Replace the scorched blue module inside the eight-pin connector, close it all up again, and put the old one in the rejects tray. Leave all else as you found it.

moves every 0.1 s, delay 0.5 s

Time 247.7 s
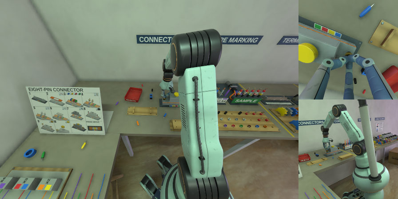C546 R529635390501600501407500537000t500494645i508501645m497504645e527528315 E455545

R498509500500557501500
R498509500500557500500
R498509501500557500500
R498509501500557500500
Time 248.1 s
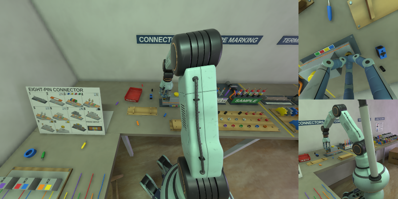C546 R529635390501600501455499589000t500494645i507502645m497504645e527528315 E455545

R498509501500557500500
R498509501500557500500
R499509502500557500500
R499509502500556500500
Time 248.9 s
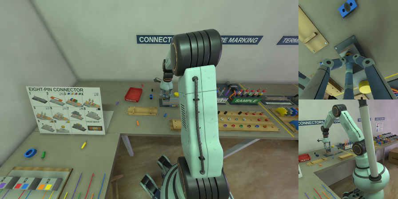C546 R529635389500600500593500536000t500495645i507502645m497505645e527528315 E455545

R501509501500557500500
R501509501500553500500
R501509500499534500500
hold
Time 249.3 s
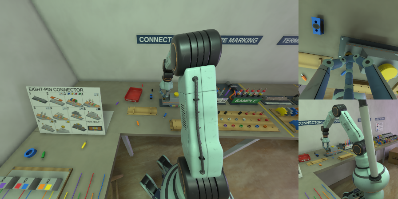C546 R529635389500600500589501455000t500495645i507502645m497505645e527528315 E455545

hold
hold
R501502500
R501497500499497499500
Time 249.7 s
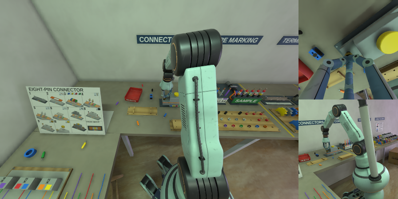C546 R529635390500600501529501404000t500495645i507502645m497505645e527528315 E455545

R501496500500478500500m525483479
R500497499500457500500t500521487
R500499500500447500500
R500500500500445500500
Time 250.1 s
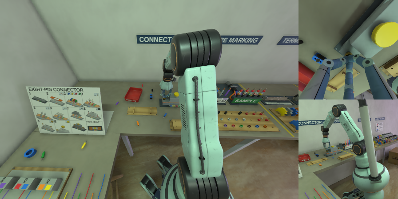C546 R529635389500600500519500402000t500495646i508502646m497505645e527528315 E455545

R500500500500445500500
R500500500500445500500
R500500500499444500500
R500500500499444500500t500516491i478490486m518486485
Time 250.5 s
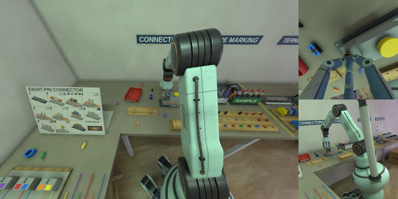C546 R529633389500600500558500419000t500495646i508502646m498505646e527527314 E455545

R500500500500445501500t500509495i487495493m510491493
R500500500500444501500t500502498i495500498m503496498
R500500500500444500500t500502498
R500501500500444500500m503496498
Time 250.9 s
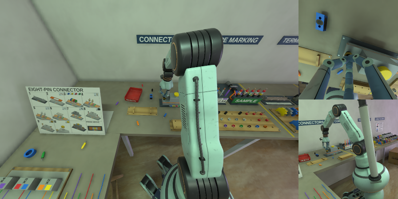C546 R529633389500600500600500499000t500495646i508502646m498505646e527527314 E455545

R500501500499444500500
R500500500499445500500
R500500500500445500500
R500500500500444501500
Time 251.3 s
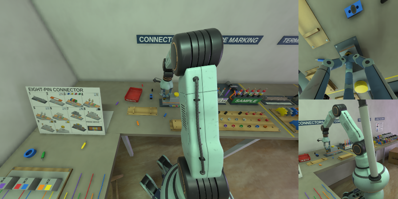C546 R529633389500600500576500565000t500493647i509502647m496505647e527527314 E455545

R500500500500444501500
R500500500500444500500
R500500500500445500500i495499497
R500500500500444500500
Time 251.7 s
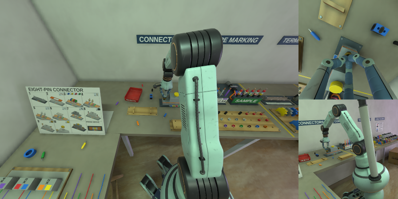C546 R529634389500600500503500600000t500492646i509502647m496505647e527528314 E455545

R500500500500444500500
R500500500500445500500i495499498
R500500500500444500500
R500500500500444500500
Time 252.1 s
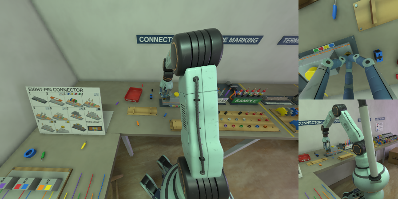C546 R529634389500600500428500569000t500492646i509502647m496505647e527527314 E455545

R500500500500445500500
R500500500500444500500
R500500500500444500500
R500501500500448500500
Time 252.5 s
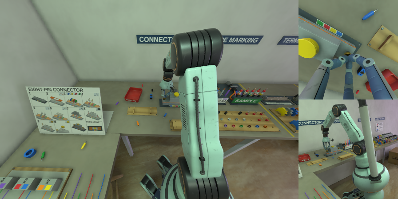C546 R529633389500600500400500493000t500492646i509503646m496505647e527527314 E455545

R500507500500467500500
R500512500500492500500
R500510500500521500500m503497498
R501510500500544500500t500511495i485494492m512491492
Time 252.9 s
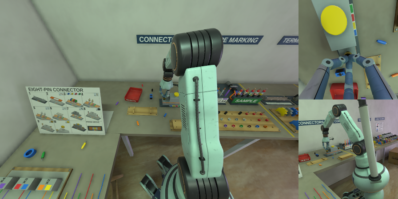C546 R529633389500600500438500422000t500492646i509503646m496505647e527527314 E455545

R501510500499554500500t500519489i476489484m521486483
R501510500499557500500t500522487i473487480m525484479
R500510499499557500500i473487480m524483479
R500509499499557500500
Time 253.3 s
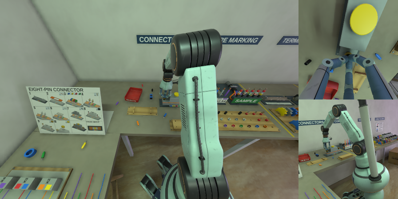C546 R529634390500600501467501406000t500492646i509502646m497504646e527528315 E455545

R500509499499557500500
R500509498499557500500t500521487i472487480m524482479
R499509498499556500500
R499509498499557500500
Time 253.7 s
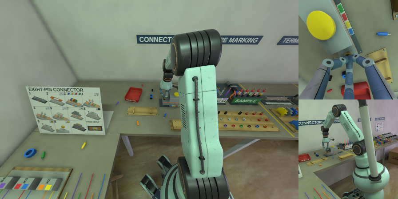C546 R529635390500600501406500466000t500495645i508501645m498505645e527528315 E455545

R499509499499557500500
R499509499499557500500
R499509499500558500500
R498509499500557500500
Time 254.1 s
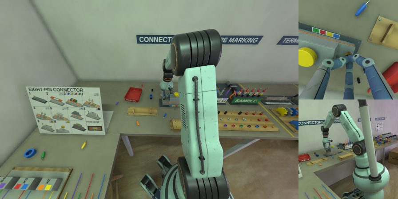C546 R529635390500600501407500537000t500495645i508501646m498505645e527528315 E455545

R498509499500557501500
R498509500500557501500
R498509500500557500500
R498509500499557500500
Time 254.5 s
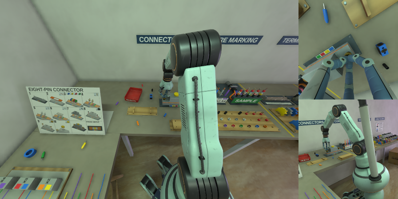C546 R529635390501600501475500597000t500495646i508501646m498505646e527528315 E455545

R498509500500557500500
R498509501500557500500
R498509501500558500500
R499509501500557500500
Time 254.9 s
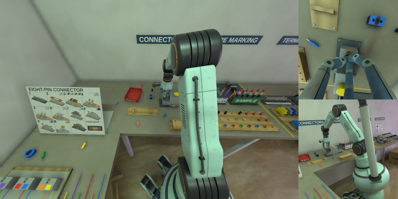C546 R529635390500600501545499589000t500495645i508501646m498505646e527528315 E455545

R499509501500557500500
R499509501500557500500
R499509501500557500500
R500509501500557500500
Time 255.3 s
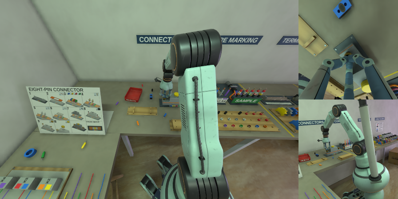C546 R529635389500600500599500516000t500495645i508502646m498505646e527528315 E455545

R500509501500557500500m524482479
R500509501500554500500
R500509501500534500500
R500509500499513500500
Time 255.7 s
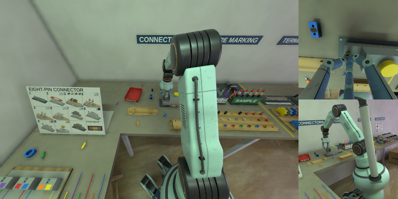C546 R529635389500600500584500446000t500495645i508502646m498505646e527528315 E455545

R500509500499503500500
hold
R501508500
R501502500
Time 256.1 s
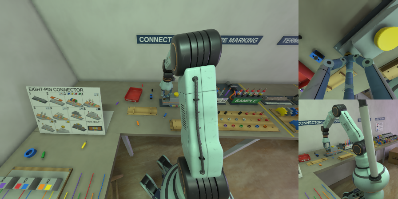C546 R529635389500600501523501403000t500495646i508501646m498505646e527528315 E455545

R500497500500497500500
R500496500500480500500
R500497500500460500500
R500499501500451500500
R500500500500449500500
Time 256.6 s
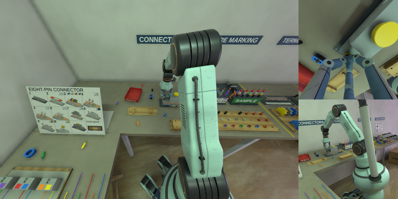C546 R529635389500600500519500402000t500495646i508501646m498505646e527528315 E455545

R500500500499449500500
R500500500499449500500
R500501500500449501500
R500500500500448501500t500516491i478491486m518486486
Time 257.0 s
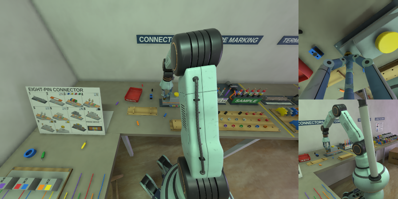C546 R529634389500600500547500412000t500495646i508501646m498505646e527527314 E455545

R500500500500449500500t500509496i487496493m510491493
R500500500500449500500t500502499i495501498m502496498
R500500500500449500500
R500500500500449500500t500503498
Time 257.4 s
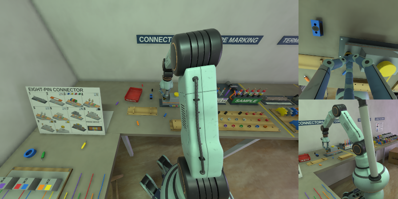C546 R529634389500600500595499469000t500495646i508501646m498505646e527528314 E455545

R500500500499448500500
R500500500499449500500
R500501500500449501500
R500500500500449501500
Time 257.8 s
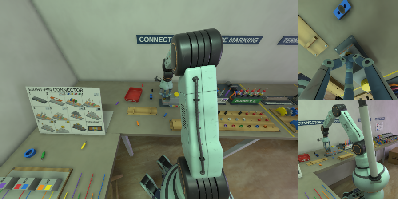C546 R529634389500600500590500544000t500494647i509502647m497505647e527528314 E455545

R501500500500448500500
R500500500500448500500
R500500500500448500500
R500500500500450500500
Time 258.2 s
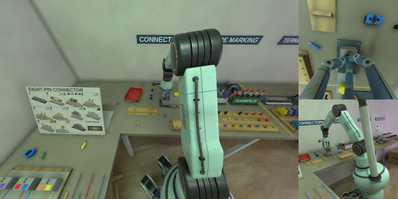C546 R529634389500600500534500594000t500493647i509503647m496506647e527528314 E455545

R500500500500449500500
R500500500499449500500
R500500500499449500500
R500502500500452500500
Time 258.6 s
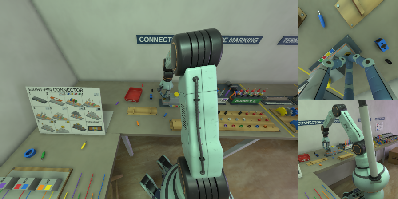C546 R529634389500600500459500591000t500493647i509503647m496506647e527528314 E455545

R500509500500470500500
R500514500500493500500m503495497
R500513500500520500500t500507496i490497495m507493495
R500513500500541500500t500515492i480491488m517487488
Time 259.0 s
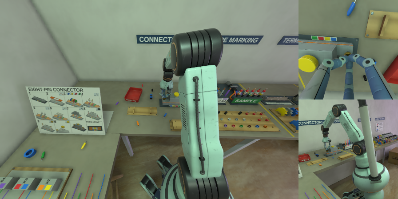C546 R529634389500600500407500537000t500493647i509503647m496506647e527528314 E455545

R500513500499550500500t500522486i472487479m525482478
R500513500499552500500t500520488i474488482m523483481
R499512500499552500500
R499512500500553500500t500520488i473487481m523483480
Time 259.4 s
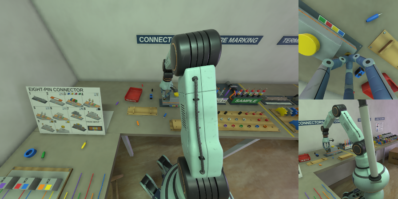C546 R529635390500600500400500494000t500493646i509503646m496505646e527528315 E455545

R499512500500553500500i472487480m524482479
R499512500500553500500
R499512500499553500500
R499512500499553500500
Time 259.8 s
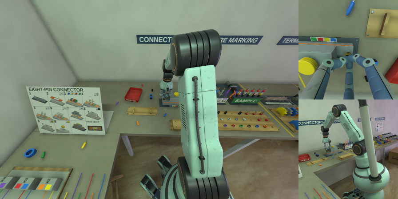C546 R529635390500600500418500557000t500495645i508502645m498505645e527528315 E455545

R499512500500553500500
R499512500500552500500t500521487
R499512500500552500500
R499512500499553500500
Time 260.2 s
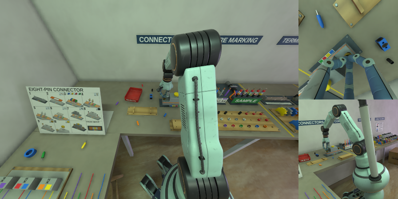C546 R529635390500600501480499598000t500495645i508502645m498505645e527528315 E455545

R499512500499553500500
R499512500499552500500
R499512500500552500500
R500512500500552500500
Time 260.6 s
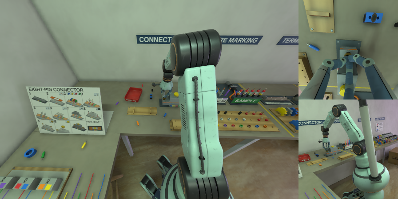C546 R529635390500600501554499584000t500495645i508502645m498505645e527528315 E455545

R500512500499553500500t500520488m523481480
R500512499499553500500
R500512499499553500500
R500512499499553500500
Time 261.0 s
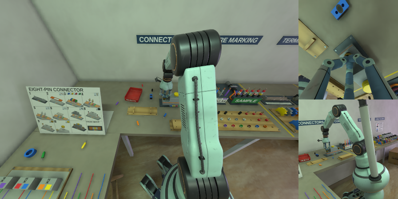C546 R529635390500600500597500523000t500496645i508502645m498506645e527528315 E455545

R500512499499553500500
R501512499499550500500t500519488i471489481m521481480
R501512499499531500500
R501512499499513500500
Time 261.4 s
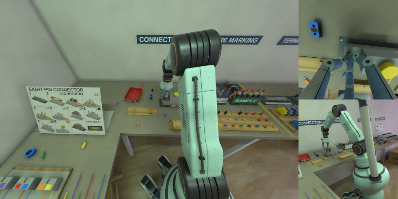C546 R529635390500600501581501442000t500496645i509500645m500506645e527528315 E455545

hold
hold
R501502499
R500493499498497500500
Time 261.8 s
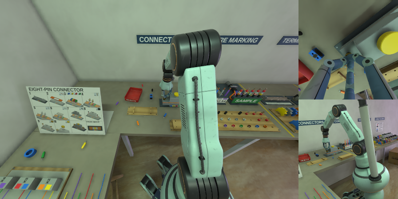C546 R529635390500600501523501403000t500496645i509499645m501507645e527528315 E455545

R494487503499480500500i471489480
R488485506500462500500i472488479m522483480
R485490508500453500500t500510492i482494487m512489488
R484496509500450500500t500490499i502505497m491501498
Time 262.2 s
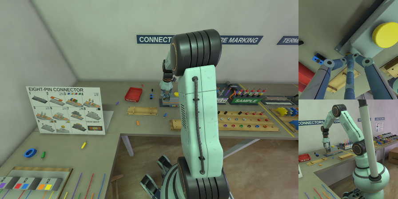C546 R529635390500600501519501402000t500496645i509499645m501507645e527528315 E455545

R484499509500449500500t500477500i516513500m477510501
R484500509500448501500t500477501i517514501m476510502
R485500509499448501500t500484502i514512503m480507503
R485500509500449500500i507506501
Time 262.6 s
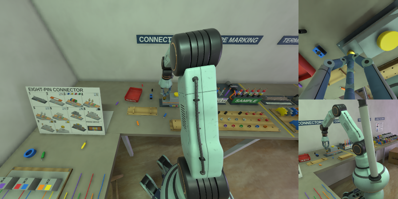C546 R526630391500600500547500412000t500495646i509500646m501507645e526527314 E455545

R484500508500449500500
R484500508500449501500
R484501509500448501500
R484501509500449500500
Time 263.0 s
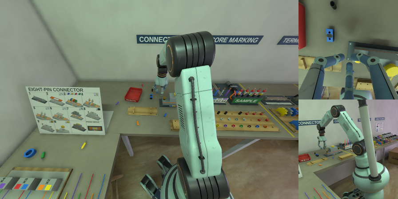C546 R518629395500600500597500477034t500474646i522511646m481514646e524530317 E455545

R484502508500449500500
R484505508500449500500
R487513508500456501500
R490521506500465501500
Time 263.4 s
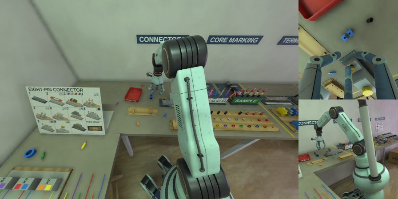C546 R512629398500600500590500543044t500470647i526515646m474515647e522532319 E455545

R494523504500480500500
R498521501
R500513500
R501505499
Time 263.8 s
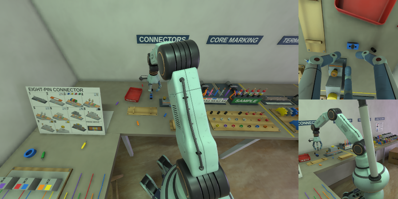C546 R505631402500600500527500596044t500470647i526515646m474515647e519537323 E455545

hold
hold
R500506500500499500500
R500512500500498500500
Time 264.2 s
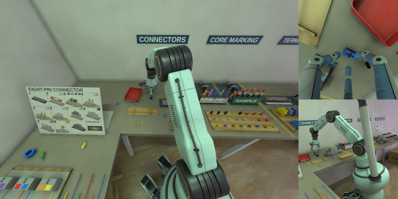C546 R502639403500600500502500600044t500470647i526515646m474515647e517540326 E455545

R500514500
R500513499
R500513499
R500512500
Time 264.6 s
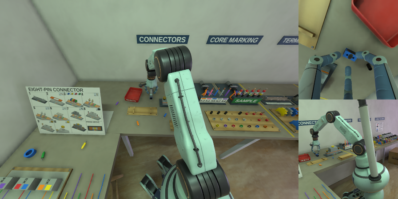C546 R503641403500600500503500600044t500470647i526515646m474515647e517541326 E455545

R500507501
hold
hold
Rt500507500i495497500m506497500
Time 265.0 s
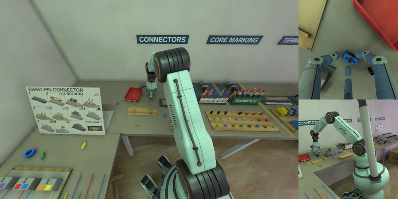C546 R503646403500600500501500600044t500470647i526515646m474515647e517542328 E455545

Rt500513500i490494500m511494500
Rt500512500i490494500m511494500
Rt500506500i495498500m505497500
Ri498499500
Rt500504498i495498498m505497497
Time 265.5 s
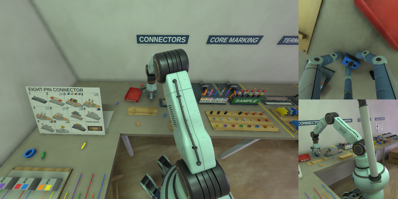C546 R503649403500600500501500600044t500470647i526515646m474515647e517544329 E455545

Rt500508496i491495495m510495495
Rt500510495i488493494m513493493
hold
hold
